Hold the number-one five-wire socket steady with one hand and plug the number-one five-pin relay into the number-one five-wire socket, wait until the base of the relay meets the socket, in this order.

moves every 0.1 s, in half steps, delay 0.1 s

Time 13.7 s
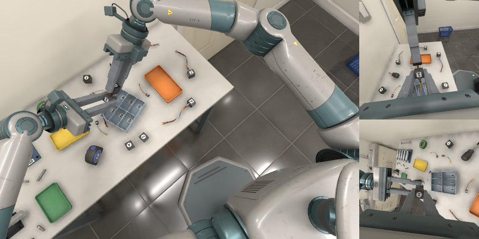C573 R453650321456575450549566556027e566619351 L449659316550566556575500434029e420608193

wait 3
R502500498
R500502496
R500504496502500498500
R500504496
R501504494 L504496498
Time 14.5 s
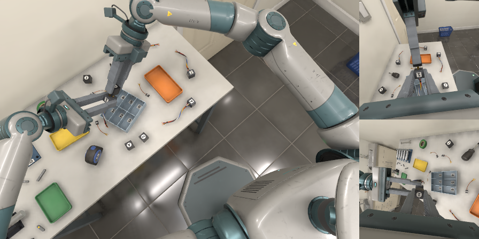C573 R453651320456575450550566556027e566619351 L449659317550566556575500434029e420608193

R499504494 L506494501
R499506492 L508490503502500498500
R497508492 L508488505
R495510489 L510486505504500496500
R495512487 L512484505
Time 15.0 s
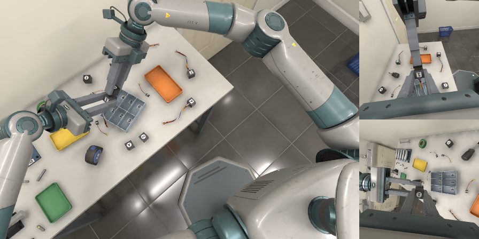C573 R452652320457576451550565557027e565619350 L449659317550566556575500434029e420608194

R494514485 L511482507506500497500
R494516485498500502500 L513480507
R494518485494498501500 L513480507507500495500
R494518485490496503500
R494518485495502508500
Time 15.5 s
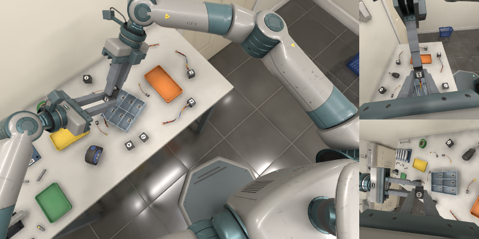C573 R452652320457575450550566556027e565620350 L449659317550566557575500434029e420608194

R494516483503510512500 L513480507506502497500
R496514481513510505500
R496512483519506494500
R490514483512494483500
R488516485498486482500
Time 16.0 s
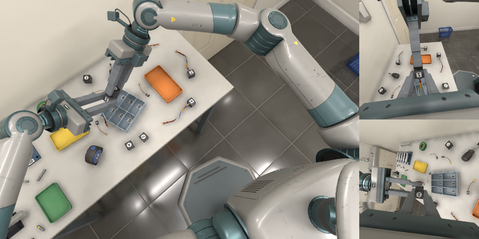C573 R452653320453575454550566556027e567619352 L450659317550566556575500434029e420609194

R490520485485488494500
R493520487479494508500
R497518488490506519500
R500516484502514518500
R496512479515514508500
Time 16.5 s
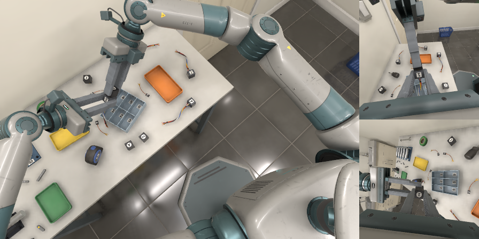C573 R451653320458573447549568555027e564622349 L449659317550566556575499434029e420608194

R492514479519506494500
R488514481512494483500
R488518485498486482500
R491518487485488494500
R495520487479494510500
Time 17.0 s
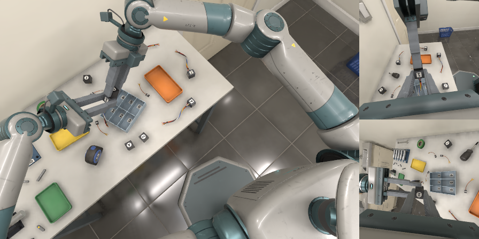C573 R451653319460579453552562559027e562618348 L449659317550565557575500434029e420609193

R498518486490506519500
R498516484502512518500
R496514479513512505500
R492512479517504494500
R490514481509496487500
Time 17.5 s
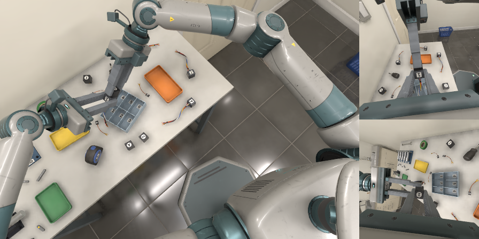C573 R452654319452573451549568554027e567622352 L450659317550566556575500434029e420608194

R490516485499490486500
R491518487490490495500
R493518487487496505500
R498516486493502511500
R498514484499506510500
